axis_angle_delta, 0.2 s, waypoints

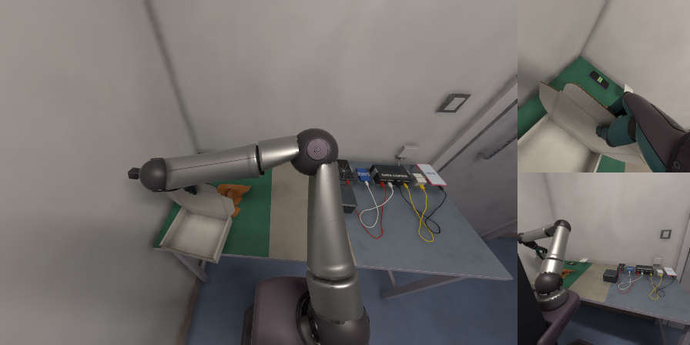R 381 430 225, 0 0 -100, 100 -3 0, 0, tips 15 38 124, 21 52 126, 4 51 124, -13 49 122, -27 49 110. Base. Camera 22 164 728, 68 6 -73, 10 -100 0

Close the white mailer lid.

position: -0.1 -0.1 4.3; thumb: 0.1 1.8 -0.7; index: -0.1 -1.1 -0.4; middle: 0.0 -0.2 -0.1; ring: 0.1 -0.3 -0.1; little: 0.0 0.0 0.0
base: 0.0 0.0 0.0
